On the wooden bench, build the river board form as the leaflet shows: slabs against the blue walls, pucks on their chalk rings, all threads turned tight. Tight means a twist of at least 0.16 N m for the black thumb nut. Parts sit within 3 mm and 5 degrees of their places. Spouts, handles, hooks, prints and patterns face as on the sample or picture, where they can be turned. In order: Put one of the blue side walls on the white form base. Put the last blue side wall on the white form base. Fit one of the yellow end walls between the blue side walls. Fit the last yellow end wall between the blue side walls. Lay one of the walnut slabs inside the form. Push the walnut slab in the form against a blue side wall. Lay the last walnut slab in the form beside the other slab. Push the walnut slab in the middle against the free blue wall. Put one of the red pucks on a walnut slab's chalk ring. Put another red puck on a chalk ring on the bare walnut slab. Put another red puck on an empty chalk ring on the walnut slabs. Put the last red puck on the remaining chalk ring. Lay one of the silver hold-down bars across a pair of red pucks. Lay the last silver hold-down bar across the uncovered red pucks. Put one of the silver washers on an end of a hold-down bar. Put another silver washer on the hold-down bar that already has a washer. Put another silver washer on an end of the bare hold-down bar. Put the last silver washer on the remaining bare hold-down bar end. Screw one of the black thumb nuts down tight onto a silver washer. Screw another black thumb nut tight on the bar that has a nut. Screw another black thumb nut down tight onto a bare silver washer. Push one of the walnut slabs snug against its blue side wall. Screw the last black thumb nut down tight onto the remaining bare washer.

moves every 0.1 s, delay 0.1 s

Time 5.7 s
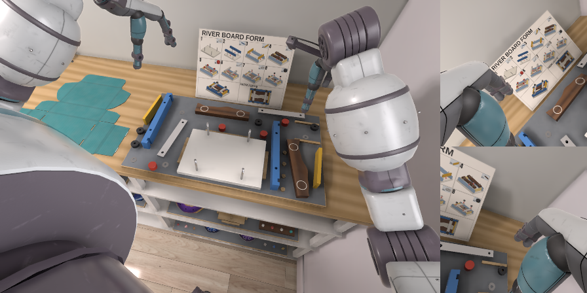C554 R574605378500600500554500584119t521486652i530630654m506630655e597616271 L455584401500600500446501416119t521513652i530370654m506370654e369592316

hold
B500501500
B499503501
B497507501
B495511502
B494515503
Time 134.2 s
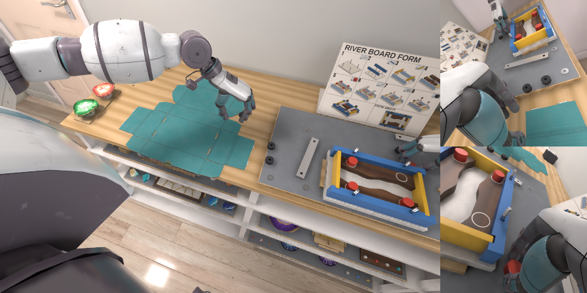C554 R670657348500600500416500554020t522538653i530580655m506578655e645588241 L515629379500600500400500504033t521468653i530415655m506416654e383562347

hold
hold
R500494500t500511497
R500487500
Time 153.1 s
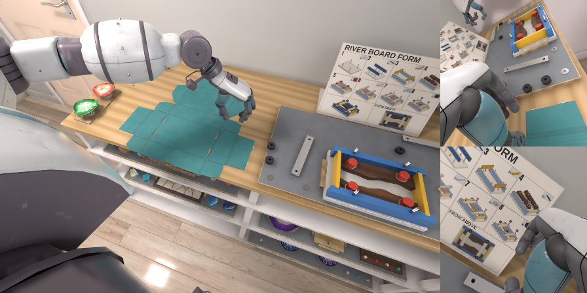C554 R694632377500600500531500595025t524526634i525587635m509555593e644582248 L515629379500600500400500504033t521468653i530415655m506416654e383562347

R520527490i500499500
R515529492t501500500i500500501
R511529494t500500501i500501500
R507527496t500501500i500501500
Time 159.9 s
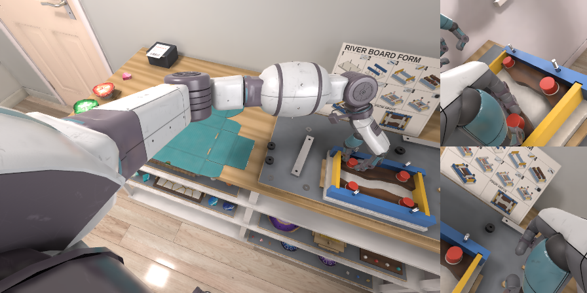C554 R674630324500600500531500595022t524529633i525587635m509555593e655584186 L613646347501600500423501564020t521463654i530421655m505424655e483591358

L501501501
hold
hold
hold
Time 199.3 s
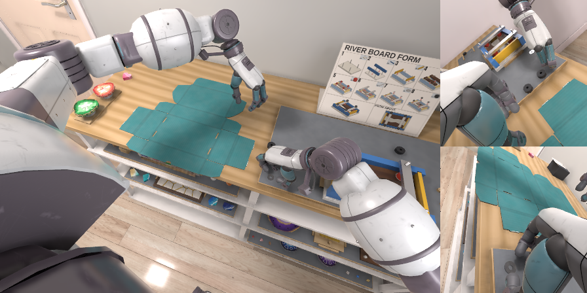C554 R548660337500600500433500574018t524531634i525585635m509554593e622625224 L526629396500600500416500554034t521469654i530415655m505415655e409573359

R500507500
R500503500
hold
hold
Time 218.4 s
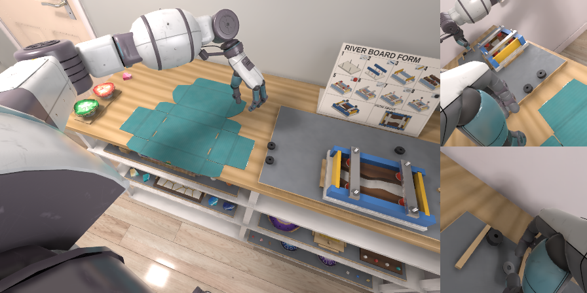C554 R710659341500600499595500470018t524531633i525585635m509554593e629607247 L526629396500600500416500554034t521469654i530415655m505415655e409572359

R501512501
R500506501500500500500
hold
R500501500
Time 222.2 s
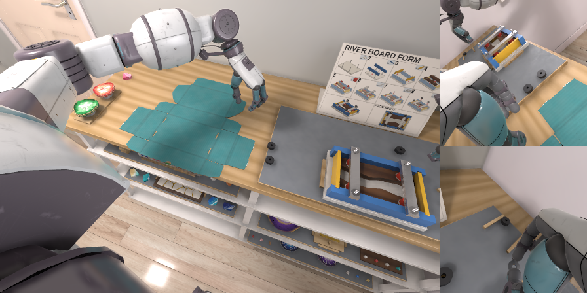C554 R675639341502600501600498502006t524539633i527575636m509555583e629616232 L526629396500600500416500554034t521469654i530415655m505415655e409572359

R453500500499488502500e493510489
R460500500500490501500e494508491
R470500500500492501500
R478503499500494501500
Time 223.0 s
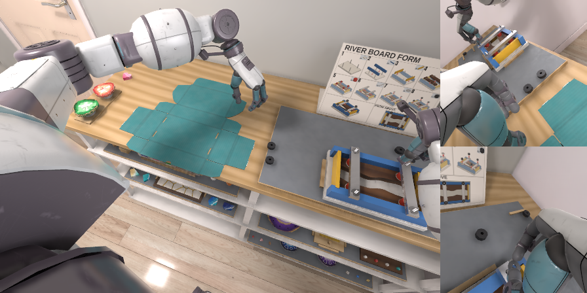C554 R653640341501600500598499521006t524539633i527575636m509555581e625622225 L526629396500600500416500554034t521469654i530415655m505415655e409572359

hold
Rm500500502
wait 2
R502501499499500501500
R502502499
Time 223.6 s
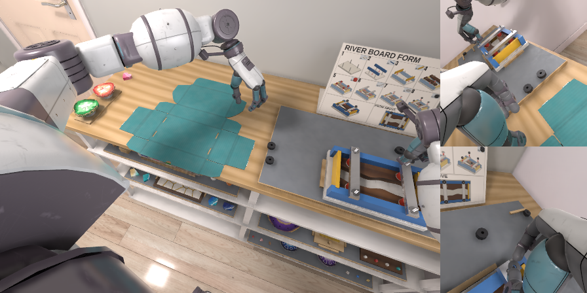C554 R653640341501600500598499521006t524539633i527575636m509555585e625622225 L526629396500600500416500554034t521469654i530415655m505415655e409572359

R501504499500500501500
R500506500
R500507500
R500506500
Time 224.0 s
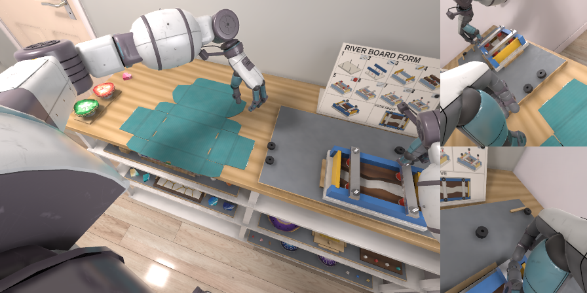C554 R653642340499600500598501521006t524539633i527575636m509555585e625622225 L526629396500600500416500554034t521469654i530415655m505415655e409572359

R499506500
R500506500
R500506500
R500506500
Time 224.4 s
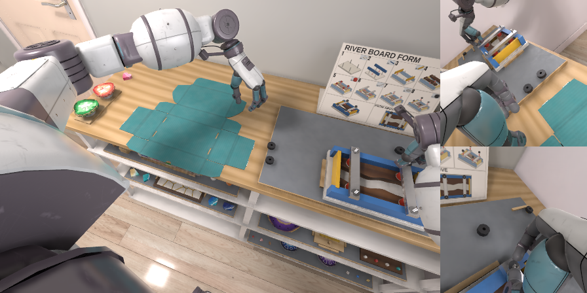C554 R653644340499600500598501521006t524539633i527575636m509555585e624623224 L526629396500600500416500554034t521469654i530415655m505415655e409573359

R500504500
R500502500
hold
hold
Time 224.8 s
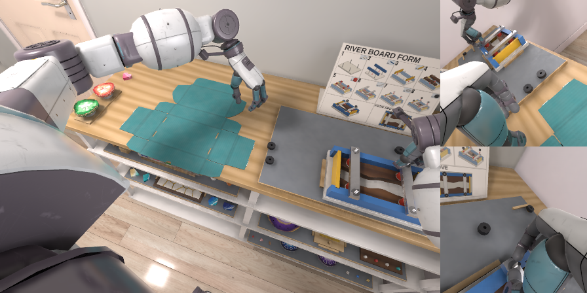C554 R653646340500600500598500521006t524539634i527574635m509555585e624623224 L526629396500600500416500554034t521469654i530415655m505415655e409572359

R500501500
R500500500500499500500t500501500i500499500
Rt500499500i500501500
R500500500500500500500
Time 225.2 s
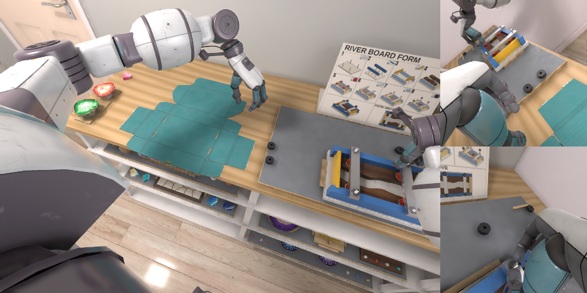C554 R653646340500600500598500522006t524538634i527574635m509555585e624623224 L526629396500600500416500554034t521469654i530415655m505415655e409573359

hold
R500499500t500498500i500502500
R500493500500499500500t500497500i499503500
R500485500t500494500i499507500m500500501
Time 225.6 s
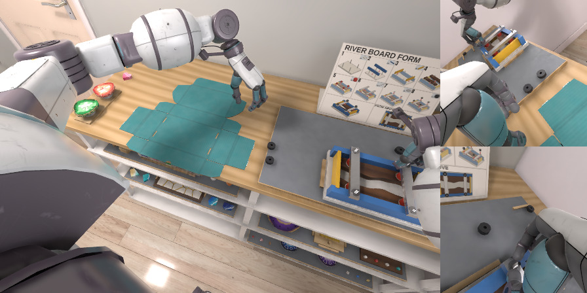C554 R653645340500600500598500522007t524537634i527575635m509555585e624623224 L526629396500600500416500554034t521469654i530415655m505415655e409572359

R501475500499500500500t500493501i499509500m500500504
R500471500499501500500t500496500m500500506e508489510
R500473501m500500506
R500480500
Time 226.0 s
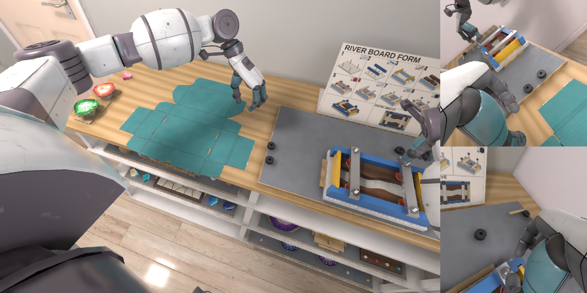C554 R653637340500600500598500522019t524531634i525584635m509554589e626621226 L526629396500600500416500554034t521469654i530415655m505415655e409572359

R499490500
R500496500m500500501
hold
hold
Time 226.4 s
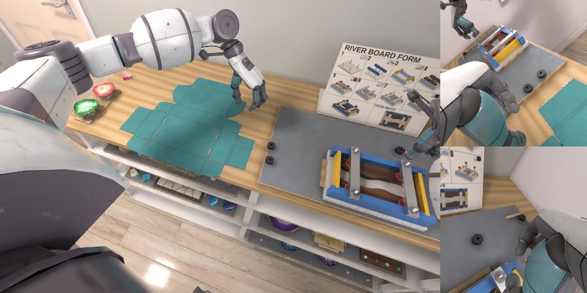C554 R653632340500600499598500522019t524531634i525585635m509554592e627619228 L526629396500600500416500554034t521469654i530415655m505415655e409573359

hold
Rt500500501i499501502
R499500500500500499500t501493510i498510512
Rt501479518i496526518
Rt499465517i497535514
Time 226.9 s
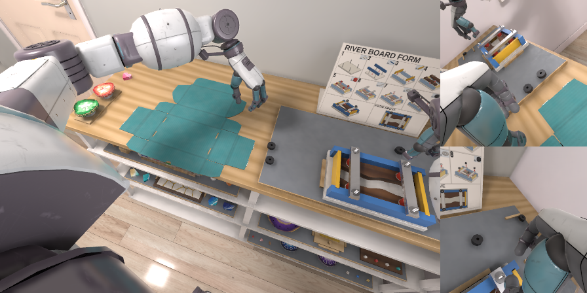C554 R653631340500600499598500522027t525527640i524592644m509554593e627619228 L526629396500600500416500554034t521469654i530415655m505415655e409572359

Rt500465509i499530505
Rt498478501i501514500
Rt498491499i501506499
Rt497496499
hold
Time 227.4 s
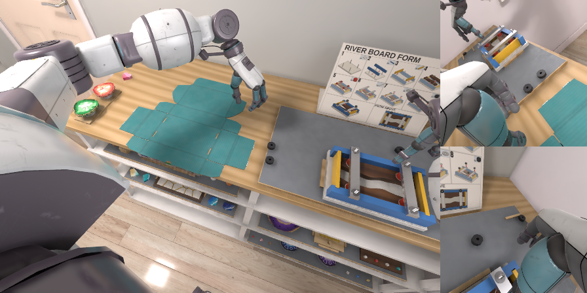C554 R653631340501600499598500522084t522488652i522629653m509554593e627619228 L526629396500600500416500554034t521469654i530415655m505415655e409573359

hold
R494500501500497500500t500507501i500497501
R486500502500493500500t500511502i499494502
R475501503500487500500t500513501i499491501
R466500504500483500500t500510501i500490501
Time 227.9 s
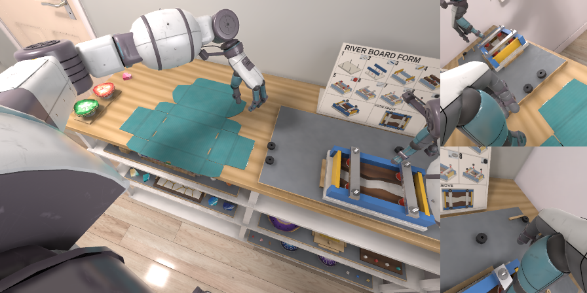C554 R650631341501600499596500528076t521494653i522625654m509554593e627619227 L526629396500600500416500554034t521469654i530415655m505415655e409572359

R461500504500481501500t500506500i500490500
R459500505500480501500e501502493
R459500505500479501500t500501498i500494499
R459500505500479500500t500504499i500493499
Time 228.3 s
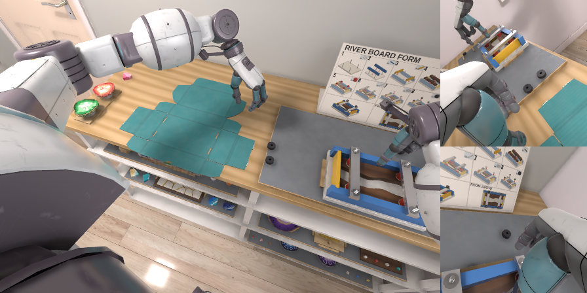C554 R634631343501600499585500552061t522503654i521612655m509554593e627621224 L526629396500600500416500554034t521469654i530415655m505415655e409572359

R460500505500479501500t500508500i500491500
R460500506500479501500t500510500i500490500
R459500505500480501500t500511500i500489500
R459500505500480501500t500510500i500496500
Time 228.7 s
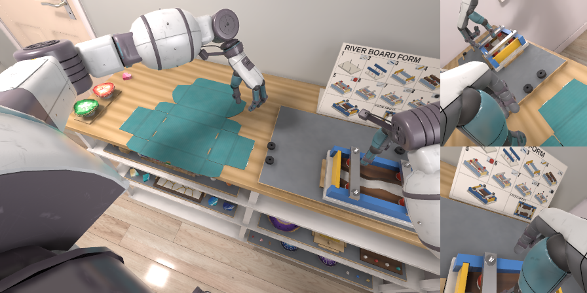C554 R617631345501600499566500575046t522511654i522601655m509554593e626622223 L526629396500600500416500554034t521469654i530415655m505415655e409572359

R459501505500479501500t500508500i500496500e500499501
R459501505500479501500t500500499i500497500e501498503
R459500505500479501500t500502499i501492499m500500496
R459500505500479501500t500501500i500499500m500500501
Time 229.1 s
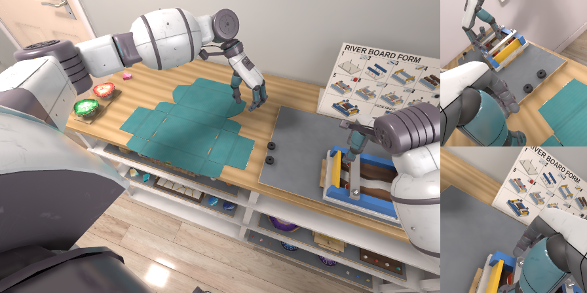C554 R601632346501600499543500590036t522519653i522595655m509554593e626622224 L526629396500600500416500554034t521469654i530415655m505415655e409572359

R460501506500479501500t500501500i500499500m500500501
R460503506500480501500t500502500i499503500
R459507506500480501500
R459509506500479501500
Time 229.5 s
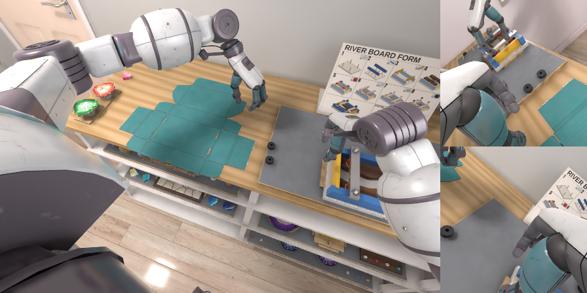C554 R584633348501600499515501599033t521521653i521594654m509554593e625622227 L526629396500600500416500554034t521469654i530415655m505415655e409572359

R459511505500479501500
R459512505500480501500
R459514505500480501500
R460515506500480501500
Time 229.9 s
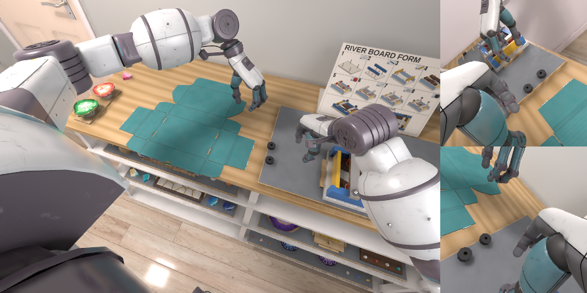C554 R567637350501600499486501599033t521521653i521594654m509554593e622623231 L526629396500600500416500554034t521469654i530415655m505415655e409572359

R463517506500481501500
R466519505500482501500
R473521503500486501500
R479521502500490501500
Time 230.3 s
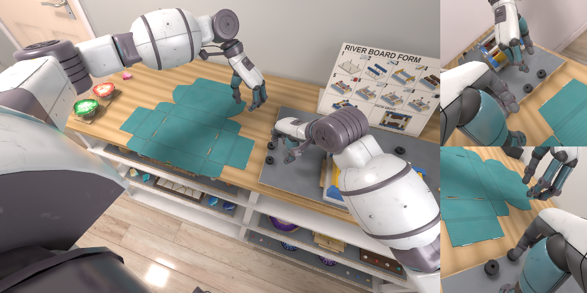C554 R553644352501600499461501592033t521521653i521594654m509554593e618624236 L526629396500600500416500554034t521469654i530415655m505415655e409572359

R488520502500494501500
R495516501
R499510500501499500500
hold
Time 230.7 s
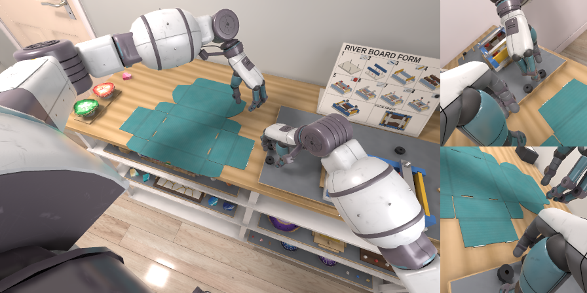C554 R548652353500600499454501589033t521521653i521594654m509554593e616626237 L526629396500600500416500554034t521469654i530415655m505415655e409572359

R500500500500500500500
hold
hold
R501506500t500503500i500497500
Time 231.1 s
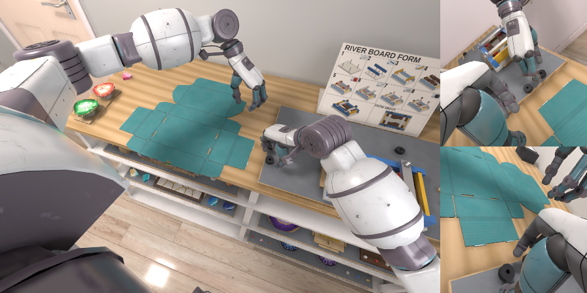C554 R548652353501600499454501589033t521521653i521594654m509554593e615626236 L526629396500600500416500554034t521469654i530415655m505415655e409572359

R501512501501500501500t500504500i501496500
R501515500t500504500i501496500
R500512500t500503500i501496500
R500507500t500503500i500496500
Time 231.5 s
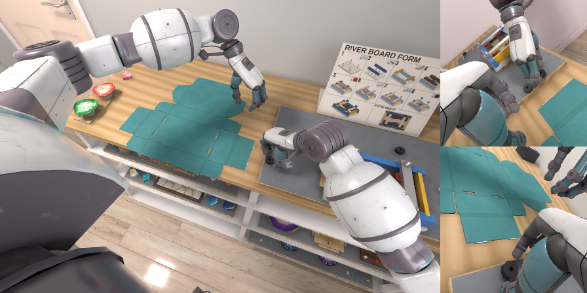C554 R548656353500600500454500589027t522525653i522591654m509554593e615627235 L526629396500600500416500554034t521469654i530415655m505415655e409572359

Rt500503500i500496500
Rt500503500i500497500
Rt499503500i500496500
Rt499503500
Rt500503500i500496500
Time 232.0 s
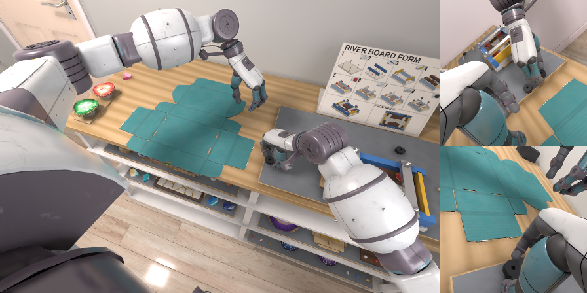C554 R548657353500600500454500589021t522529653i523586654m509554593e615628234 L526629396500600500416500554034t521469654i530415655m505415655e409572359

Rt500503500i500496500
Rt500503500
Rt500503500i500496500
Rt500504500i500496500
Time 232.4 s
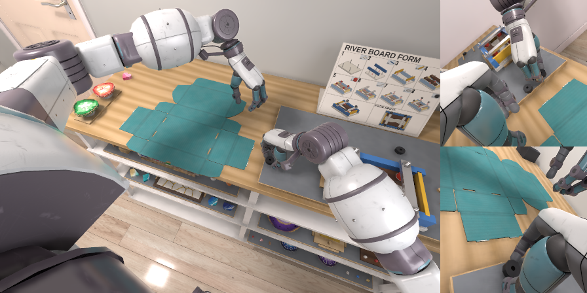C554 R548657353500600500454500589015t521532653i523581655m509554593e615628234 L526629396500600500416500554034t521469654i530415655m505415655e409572359

Rt500504500i500499500
Rt501504499i501496499m500500499
Rt501510497i501490497m500500496
Rt501515496i502484495
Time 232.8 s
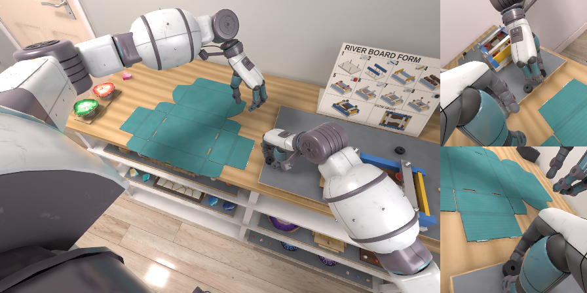C554 R548657353500600500454500589013t521534653i523580655m509554592e615628234 L526629396500600500416500554034t521469654i530415655m505415655e409572359

Rm500500496
Rm500500496
Rt502515497i502485496m500500496
R500497500m500500496
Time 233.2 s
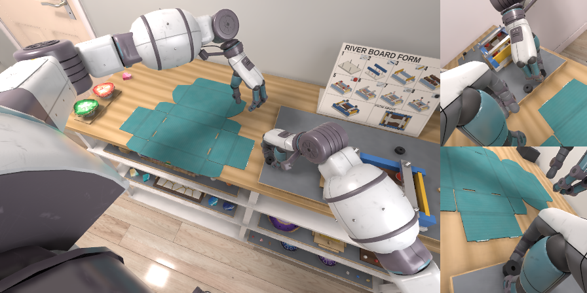C554 R548657353500600500454500589011t520535653i523578654m509555587e615628234 L526629396500600500416500554034t521469654i530415655m505415655e409572359

R500491500t503515496m500500496
R504483498500499500500
R510477494m500500496
R520474487500497500500
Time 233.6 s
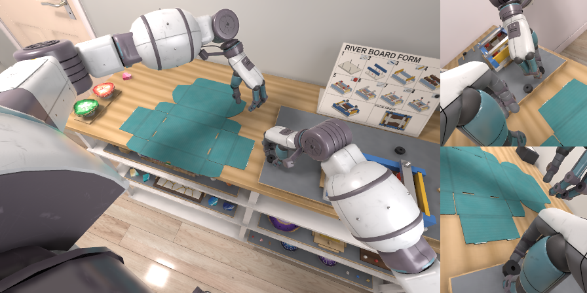C554 R549653352500600500453500588011t521535653i523578655m509555582e616627235 L526629396500600500416500554034t521469654i530415655m505415655e409572359

R529474480500496500500e528481485
R537475475499495500500m500501498e532478477
R541478473499494500500
R543480472499494500500
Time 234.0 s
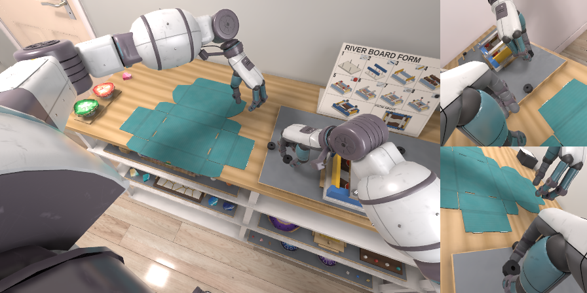C554 R561643345500600500449500586011t521535653i523578655m509555579e626620229 L526629396500600500416500554034t521469654i530415655m505415655e409573359

R543484471499494500500
R544485471499494501500
R544487471499494501500
R545489471500494500500
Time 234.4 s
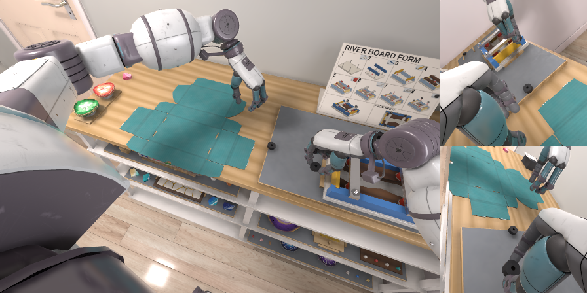C554 R579636333500600500442500581012t521535653i523578655m509556578e637612216 L526629396500600500416500554034t521469654i530415655m505415655e409573359

R544492471500494500500
R541496472499494500500
R536498476499495500500
R529499482499496500500
